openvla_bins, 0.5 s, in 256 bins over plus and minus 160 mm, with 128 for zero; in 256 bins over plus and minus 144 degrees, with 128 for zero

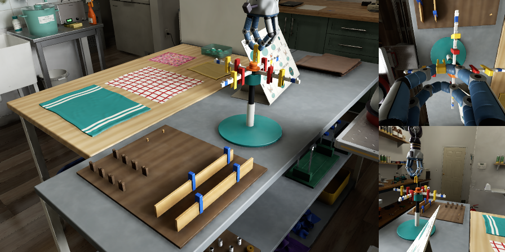R 223 -257 1039, 4 88 48, -72 -31 62, 11, tips 18 -14 145, 18 13 146, -18 2 143, -18 -7 143. Base. Camera 1499, -4 -87 -49

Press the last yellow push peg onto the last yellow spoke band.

180 84 207 128 128 128 0 128 128 128 128 128 128 128 128 128 128 128 128 128 128 128
